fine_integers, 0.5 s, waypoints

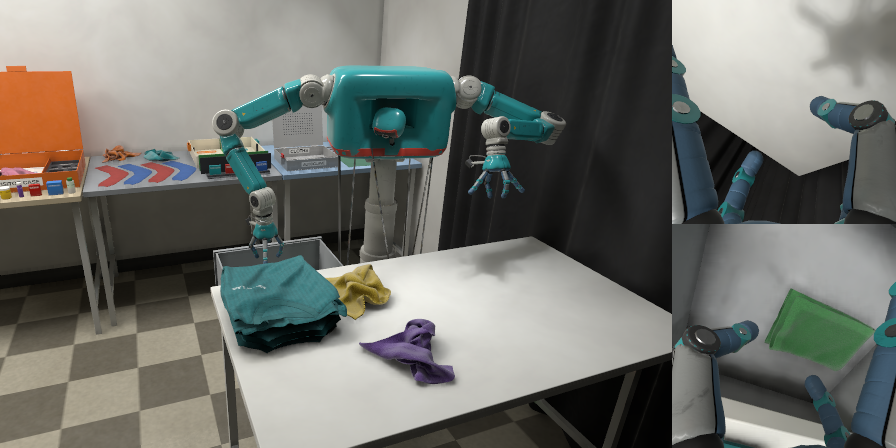R 163 -450 822, 0 5 -100, 8 100 5, 59, tips 0 -36 123, 96 0 108, 0 36 123, -96 0 108. L 352 291 1098, 34 1 -94, -93 -12 -34, 60, tips 0 37 123, 95 0 110, 0 -37 123, -95 0 110. Base. Camera 1773 -472 1615, -91 15 -39, 15 99 3
16294,-44978,82152,-1319,-31316,-830,5937,0,-3633,12334,9646,0,10834,0,3644,12303,-9596,0,10841,35219,29123,109801,-21540,19127,-3679,6008,0,3690,12296,9500,0,10970,0,-3658,12337,-9496,0,10974,0,0,0

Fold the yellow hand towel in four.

16549,-43662,85190,-2441,-31224,-677,5952,0,-3534,12334,9654,0,10803,0,3656,12297,-9603,0,10833,35229,29122,109798,-21541,19127,-3679,6021,0,3698,12294,9660,0,10815,0,-3669,12331,-9662,0,10877,-12,0,1
